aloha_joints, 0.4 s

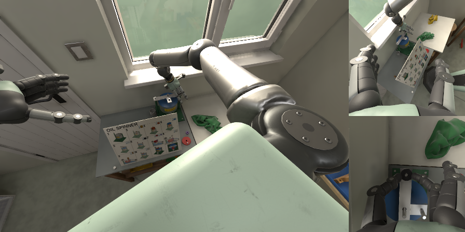R joints 88 23 -122 50 -81 1 -50, 616 -404 214, -12 -42 -90, -98 19 4, 19, tips 0 -20 144, 23 81 144, 0 17 145, -23 88 141. L joints 71 60 -37 131 -68 19 173, 457 87 586, 23 -78 -58, -97 -15 -18, 126, tips 0 76 145, 23 -74 147, 0 -74 147, -23 -74 147. Torso joints 844. Base. Camera 116 -38 838, 46 -30 -84, -54 -84 0
[1.246, 1.055, -0.647, 2.283, -1.182, 0.330, 3.016, 1.00, 0.000, 0.076, 0.145, 0.023, -0.074, 0.147, 0.000, -0.074, 0.147, -0.023, -0.074, 0.147, 1.533, 0.398, -2.136, 0.875, -1.414, 0.016, -0.880, 0.15, 0.000, -0.020, 0.144, 0.023, 0.081, 0.144, 0.000, 0.017, 0.145, -0.023, 0.088, 0.141, 0.844, 0.000, 0.000, 0.000]

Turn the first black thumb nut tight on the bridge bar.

[1.245, 1.056, -0.648, 2.283, -1.182, 0.329, 3.015, 1.00, 0.000, 0.076, 0.145, 0.023, -0.074, 0.147, 0.000, -0.074, 0.147, -0.023, -0.074, 0.147, 1.531, 0.396, -2.135, 0.873, -1.417, 0.016, -0.879, 0.03, 0.000, -0.002, 0.137, 0.023, 0.078, 0.145, 0.000, -0.009, 0.132, -0.023, 0.082, 0.143, 0.844, 0.000, 0.000, 0.000]
